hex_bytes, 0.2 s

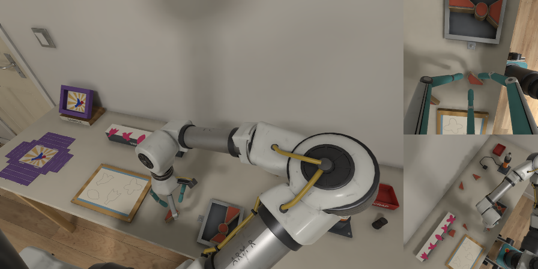R -123 662 314, 1 100 0, -67 0 -74, 43, tips 0 -28 199, 24 13 200, -25 14 200. Base. Camera 721, -3 71 70, 100 4 0

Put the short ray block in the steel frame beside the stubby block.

7DC82484880080280EC05800800800800800800800800800800800800
